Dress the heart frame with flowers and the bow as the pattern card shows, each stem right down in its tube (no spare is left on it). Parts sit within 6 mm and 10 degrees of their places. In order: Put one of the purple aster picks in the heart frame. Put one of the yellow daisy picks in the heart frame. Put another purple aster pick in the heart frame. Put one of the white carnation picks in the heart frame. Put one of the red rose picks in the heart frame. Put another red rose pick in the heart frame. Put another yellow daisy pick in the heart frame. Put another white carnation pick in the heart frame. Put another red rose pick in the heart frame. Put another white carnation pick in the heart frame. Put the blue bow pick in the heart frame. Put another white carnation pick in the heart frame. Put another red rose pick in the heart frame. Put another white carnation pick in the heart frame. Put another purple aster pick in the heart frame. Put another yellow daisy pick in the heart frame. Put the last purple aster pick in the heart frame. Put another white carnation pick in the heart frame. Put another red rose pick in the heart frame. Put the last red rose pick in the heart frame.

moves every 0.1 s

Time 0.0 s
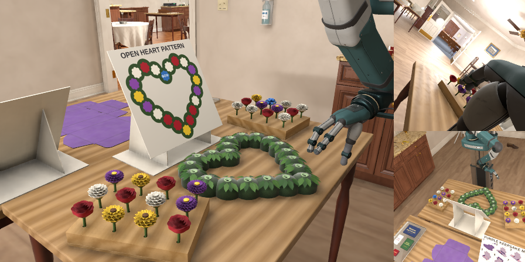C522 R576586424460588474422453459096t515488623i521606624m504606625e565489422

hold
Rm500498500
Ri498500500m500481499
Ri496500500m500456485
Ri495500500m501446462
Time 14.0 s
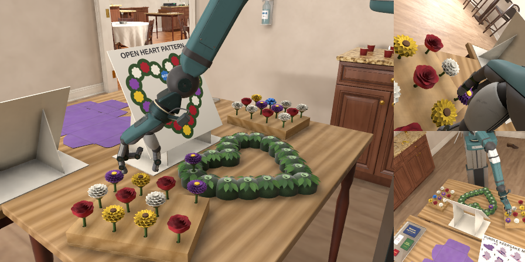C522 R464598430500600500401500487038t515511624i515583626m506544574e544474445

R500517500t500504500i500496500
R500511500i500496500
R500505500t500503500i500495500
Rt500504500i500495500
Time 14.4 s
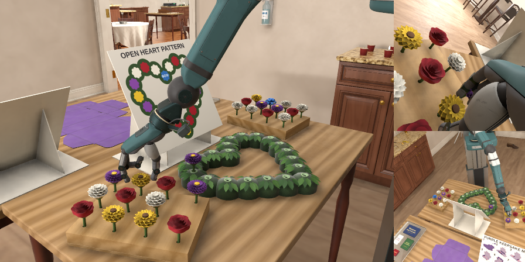C522 R464603430500600500401500487031t515515624i515578626m506544574e545480445

Rt500504500i500494500
Rt500504500i500494500
Rt500501500i500498500
R500498500t500505500i500495499m500500499
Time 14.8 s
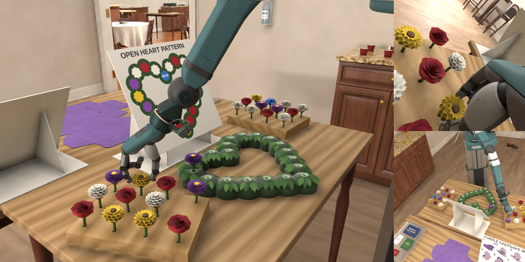C522 R464603430500600500401500487027t515517625i515574626m506544574e545480445

R500493500i501494498m500500497
R501480500t501508499i501492499
R503469501m500500497
R514470506m500500497
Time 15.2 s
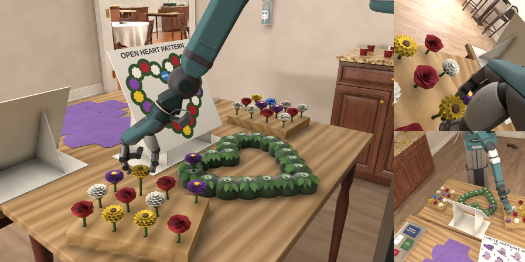C522 R464595430499600500401499487026t515518625i515573626m506544571e543471445

R527478513500502499500m500500497
R538486518500503499500
R545491520500503499500m500500497
R549496522500503499500
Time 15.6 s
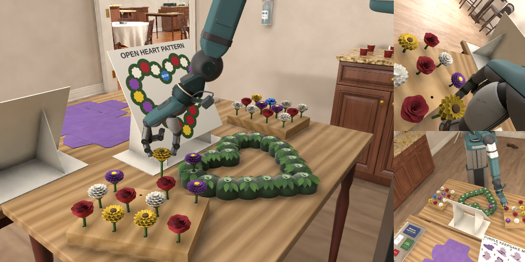C522 R480588437499600500400499490026t515518625i515573626m506544567e543455447

R550501523500503499500
R549505522500504500500
R545507521500504500500
R534509516500503499500
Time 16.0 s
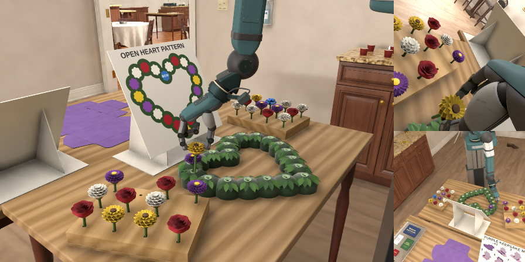C522 R501589447499600500400499496026t515518625i515573626m506544566e543450452

R522509511500502499500
R510506506
R503502502
hold
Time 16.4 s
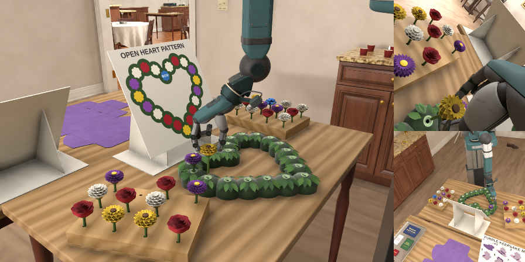C522 R506592449499600500400499498026t515518625i515573626m506544566e543451454

hold
R500505501500500499500
R500511501
R500517500
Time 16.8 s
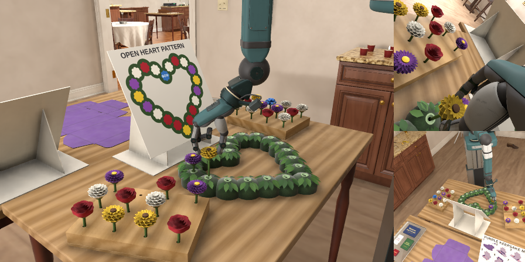C522 R507595450501600500400501498026t515518625i515573626m506544566e543453454

R500521500
R500521500
R500517500
R500509500
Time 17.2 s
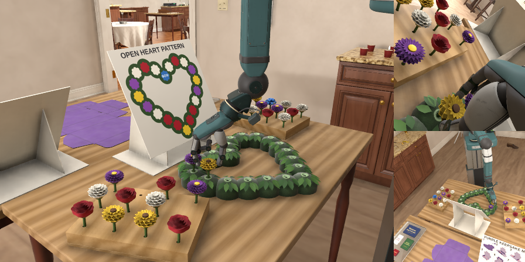C522 R506603449501600500400501498026t515518625i515573626m506544566e542462454

hold
R501500500
hold
Rt500505499i500495499
R500501500t500502500i500498500
Rt500499500i500501500
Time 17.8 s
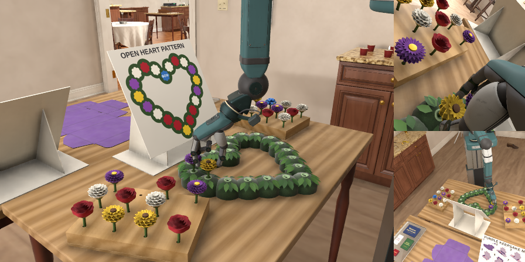C522 R506603449500600500400500498027t515517624i515574626m506544566e542463454

R500500500t500497500i500503500
R500497500t500495500i500505500
R500489500t500488500i500513500m500500504
R500481499t500492500i500510500m500500506
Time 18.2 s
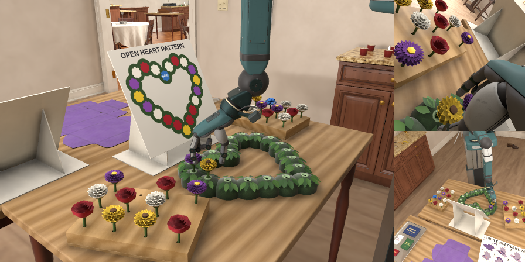C522 R506600449500600500400500498040t515509625i515583626m506544568e542461454

R498476492500498501500t500496500m500500506
R495476482500495501500m500500504
R492482468500493500500
R489490457500491499500m500500502
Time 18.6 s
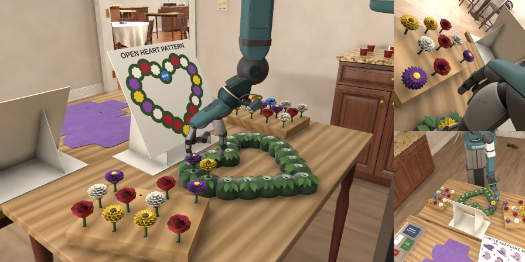C522 R504591439500600500401500489043t515507625i515586626m506543573e543452449

R488498453500490499500m500500501
R488504454500490500500
R492508466500493500500
R496509480499496500500
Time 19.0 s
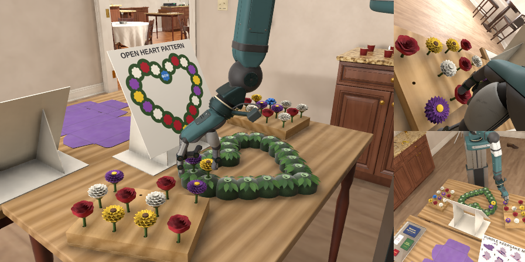C522 R500593423500600501403501477043t515507625i515586626m506543574e545454438

R498506490
hold
R500500499
hold
R500501500t500504500i500498500
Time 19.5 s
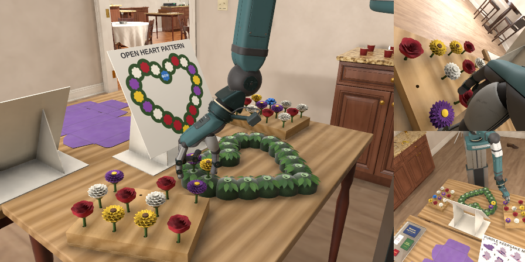C522 R499595421500600500403500477043t515507625i515586626m506543574e545456436

R500509500
R499516500500500501500i500497500
R499518500t500503500i500497500
R500515500t500503500i500497500
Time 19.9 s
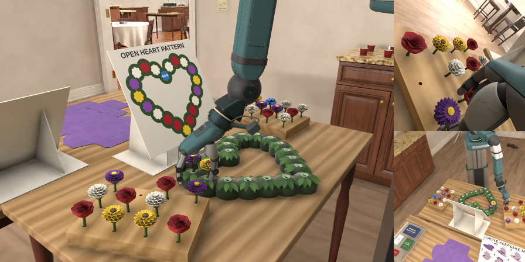C522 R499600421500600500403500476037t515511625i515583626m506543574e545462436

R500510500t500503500i500497500
R500505500t500503500i500496500
R500502501t500503500i500495500
Rt500504500i500494500
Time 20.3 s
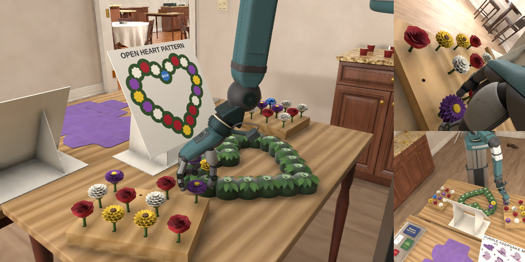C522 R499603421499600500403499477031t515515625i515578626m506543574e545465436

Rt500504500i500494500
Rt500504500i500493500
R500498500t500501499i500496499
R500493500t501505499i501493498m500500498
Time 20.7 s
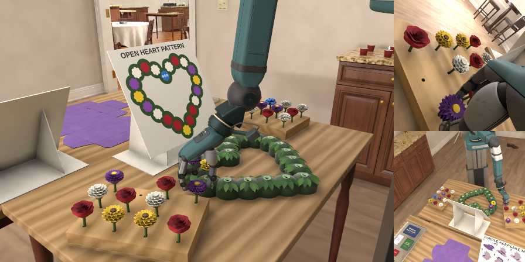C522 R499603421499600500403499477028t515516625i515574626m506543574e545464436

R500480500t501506499m500500497
R502469502t500508499m500500497
R509470510500502500500m500500497
R517477520500504499500m500500497
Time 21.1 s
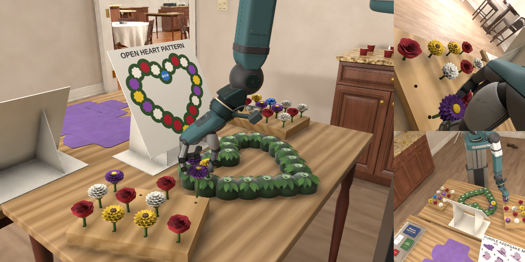C522 R501592423499600500403499478027t515517624i515573625m506544570e545453437

R525485530500505499500t501506500m500500497
R530493536500507500500
R532500538500508500500m500500497
R531505537500508500500
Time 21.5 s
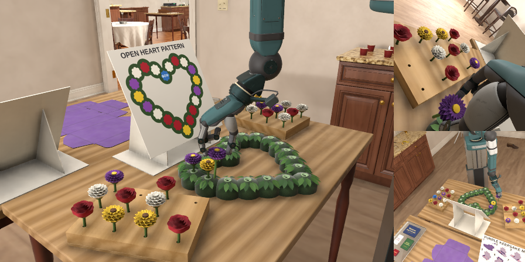C522 R513588437499600500401499488027t515517625i515574625m506544567e544448445

R523509528500506500500
R513510517501503499500
R506507508501501499500
hold
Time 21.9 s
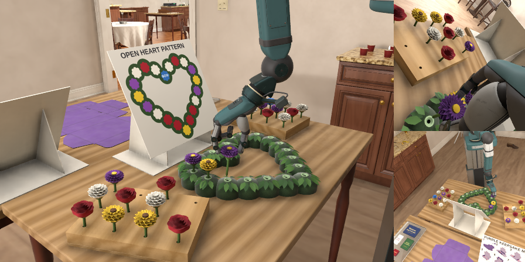C522 R520591445500600500400500493027t515517625i515574625m506544566e543451451

hold
hold
R501505502500501500500
R503511503
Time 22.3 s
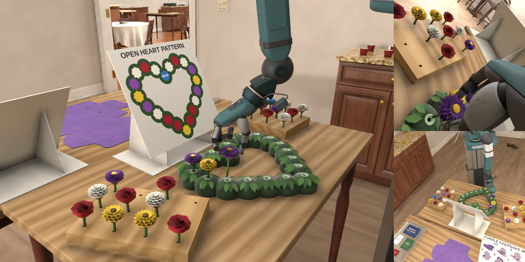C522 R520593446500600500400500494027t515517625i515574625m506544566e543452451

R502517501
R500521500
R499521500
R499516500
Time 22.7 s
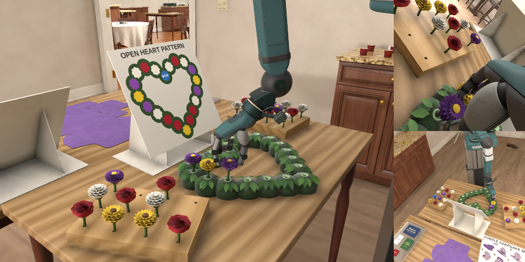C522 R520602446500600500400500494027t515517625i515574625m506544566e542460451

R500509500
hold
hold
hold
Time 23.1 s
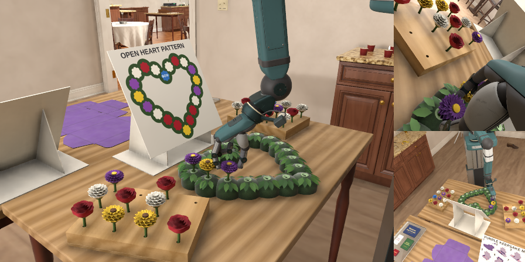C522 R520603446500600500400500494027t515517625i515574625m506544566e542463451

Rt500504500i500496500
R501501500t500501500i500499500
R501500500t500498500i500501500
R501497500t500496500i500503500
R504489500t500491500i500508500m500500501
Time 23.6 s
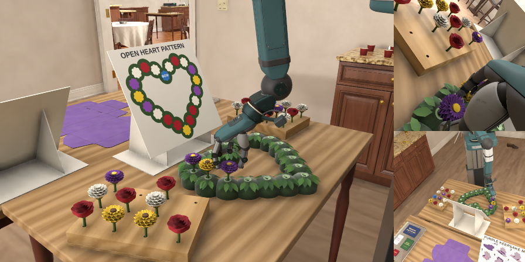C522 R520603446500600500400500494030t515515625i515576625m506544566e542462451

R504481500t500492500i500511500m500500505
R497478495500499500500i500507500m500500506
R488479489500498500500m500500506
R477483481500496500500
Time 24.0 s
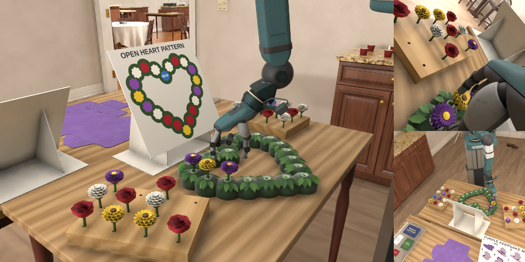C522 R519594444500600500400500492042t515508625i515586625m506543572e543454449

R467487474500494500500m500500502
R463492470500494499500m500500501
R462496469500494500500m500500501
R462498468500495500500
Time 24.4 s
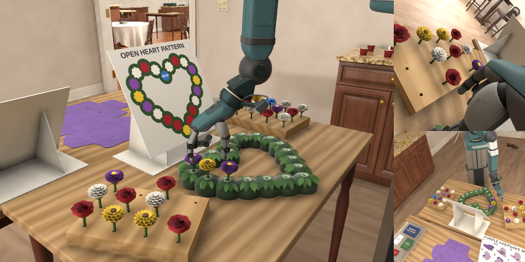C522 R504590432500600500401500484042t515507625i515586625m506543574e544451442

R463499468500495500500
R463500468500495500500
R464502469500496501500
R464503470499496501500
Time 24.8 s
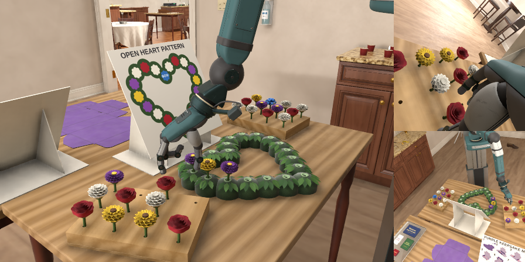C522 R487591418501600500403501476042t515507625i515586625m506543574e545456436

R467506472500497500500
R476507479500498500500
R485507488500499501500
R493505494
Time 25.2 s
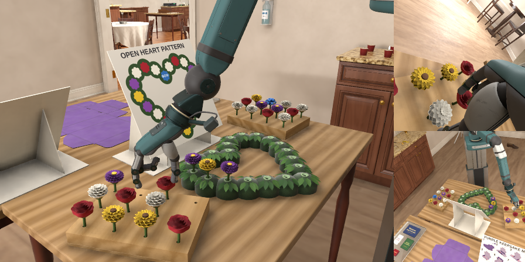C522 R476594409501600500404501473042t515507625i515586625m506543574e545465433

hold
R501500500500500501500
hold
R500500500
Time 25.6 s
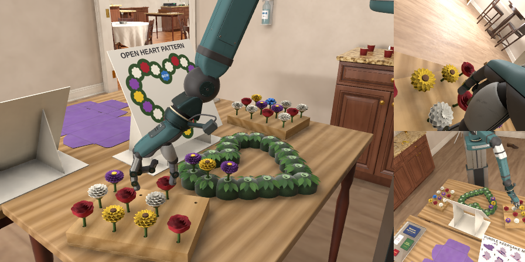C522 R476594409500600500404500473042t515507625i515586625m506543574e546466432

R500501500t500503500i500495500
R500509500
R500517501t500503500i500495500
R500519501t500503500i500495500
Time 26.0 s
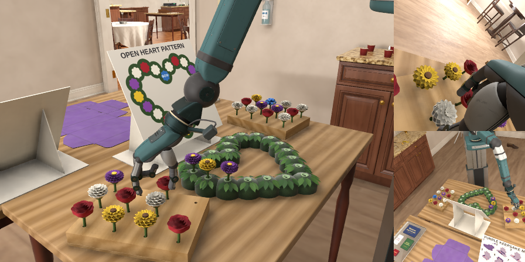C522 R476598409500600500404500473037t515510625i515581625m506543574e546470433

R500516501t500503500i500495500
R501510500t500503500i500495500
R500505500t500504500i500495500
R500502500t500504500i500495500
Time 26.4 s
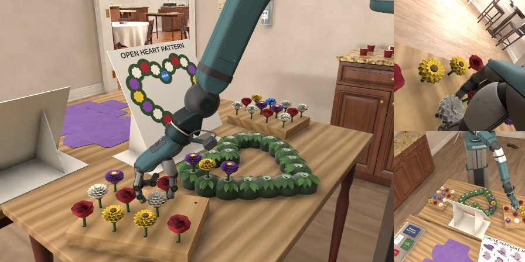C522 R476603409500600500404500473031t515513625i515575626m506543574e546475433

Rt500504500i500495500
Rt500502500i500498500
Rt500506499i500494499m500500498
R500498500m500500497
R500493500t501507499i501492499m500500497
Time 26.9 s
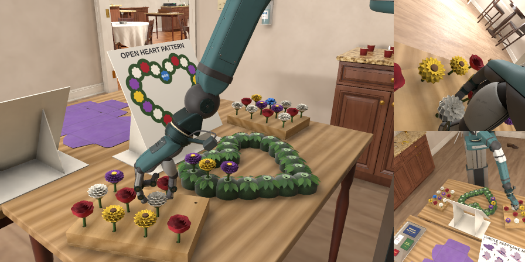C522 R476603409500600500404500473028t515515624i515573626m506543572e546475433

R500481500m500500497
R502470502m500500497
R512471508t500507499m500500497
R525478516500501499500
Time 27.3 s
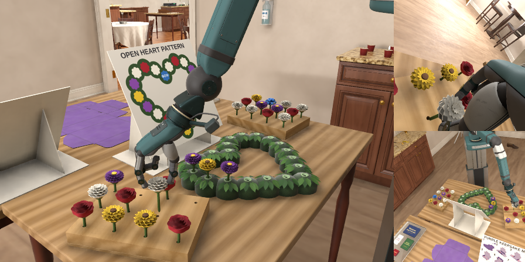C522 R478593410499600500404499473027t516516624i515572626m506543568e545463433

R534483522500503499500m500500497
R540485526500503499500
R542486528500503500500
R543487529500504500500
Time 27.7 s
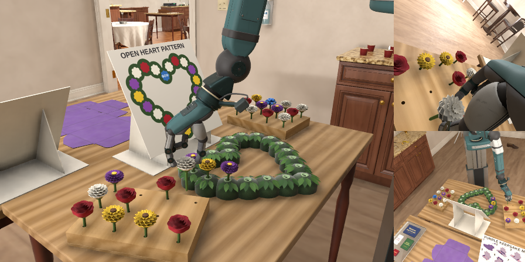C522 R494585421499600500403499477027t515516624i515572626m506543566e546448437

R543488529500504499500
R544489529500504499500
R544490530500505499500
R543491530500505499500
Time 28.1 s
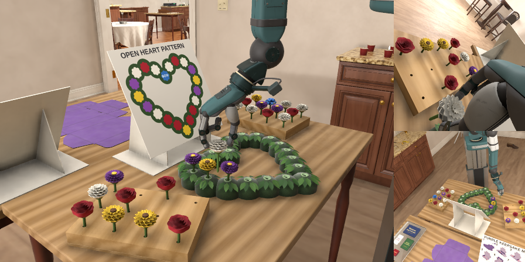C522 R514580433499600500401499484027t515516624i515572626m506543566e547440442

R541495528500505499500
R538502525500505499500
R530517521500505500500
R522530516500504500500
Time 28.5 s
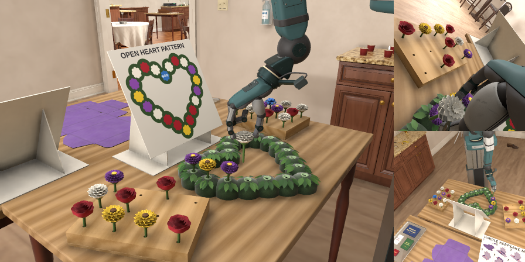C522 R530581443500600500400500491027t515516624i515572626m506543566e545442449

R513531510
R505524505
R502513502
R501503501500500500500
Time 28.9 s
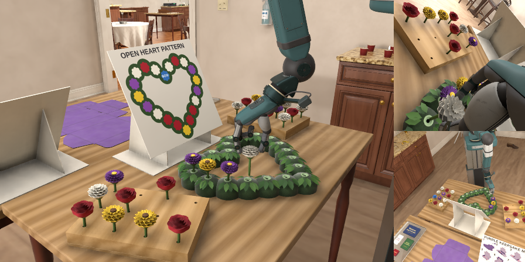C522 R533592446500600500400500493027t515516624i515572626m506543566e543453450

R500500500
hold
hold
R498504502500501500500
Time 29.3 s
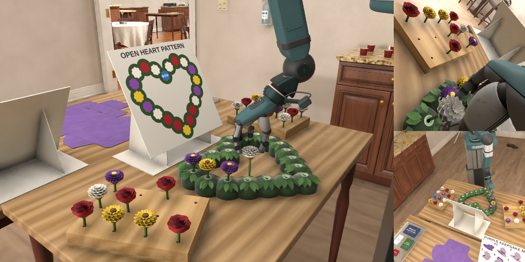C522 R533592446500600500400500493027t515516624i515572626m506543566e543453450

R497510503
R498517502
R499521500
R500520499
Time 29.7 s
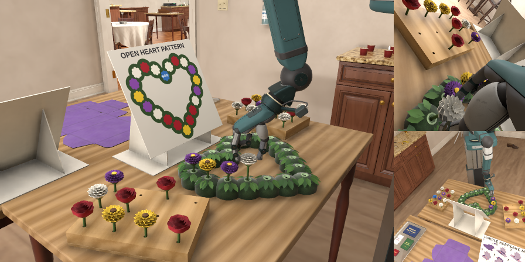C522 R532599447500600500400500494027t515516624i515572626m506543566e542460451

R500516500
R500510500
hold
hold
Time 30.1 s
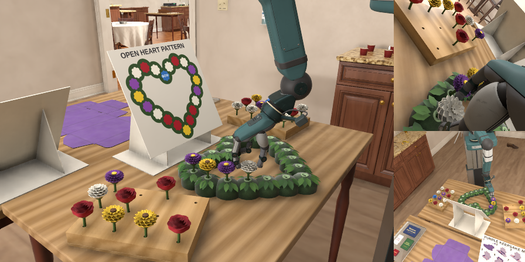C522 R532603446500600500400500494028t515515624i515571626m506543566e542464451

hold
R500500500
hold
hold
hold
R500500500500500500500
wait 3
R499501500t499505500i500496499m500501500
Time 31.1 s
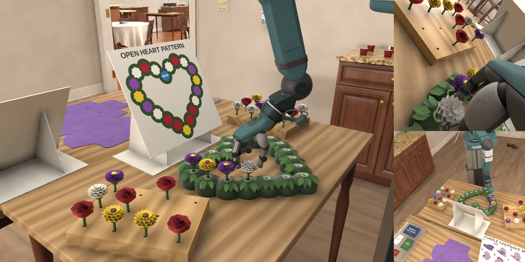C522 R533603446499600500400499494028t515515624i515571626m506543566e542464451

Rt500502500i500499500m500501500
R500500500500500499500t500499500i500502500m500499500
R501498500t500497500i500504500m500499500
R503490500t500495500i500507500
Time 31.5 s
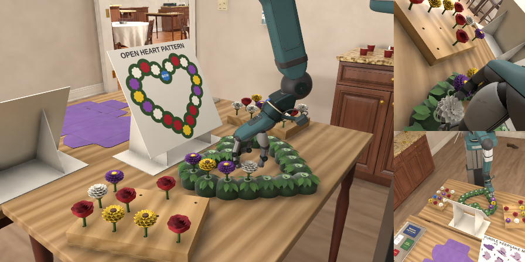C522 R533602446500600500400500494032t515512624i515573626m507543566e542464451

R503481500t500490500i500517500m500500504
R497478498500499500500t500495500i500513500m500500506
R487480495t500499500i500506500m500500506
R473484490500498500500t500502500m500500504
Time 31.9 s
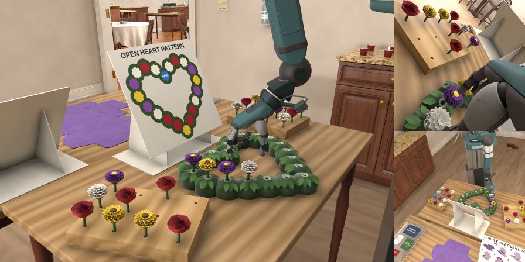C522 R529593445500600500400500493044t515506624i515586626m506543572e543455450

R462488485500497500500t500502500m500501503
R457492483500496500500
R456495483500497500500
R456498483500497500500
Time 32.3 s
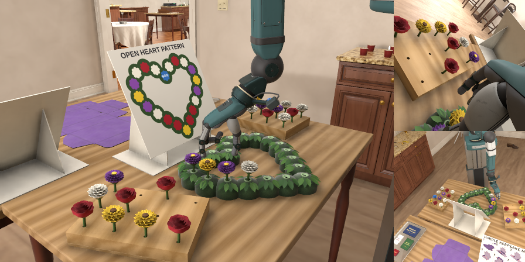C522 R511590438500600500401500488043t515507624i515586626m506544574e544450446

R457500483500497500500
R456501483500498500500
R456501484500498500500
R457503484500498500500
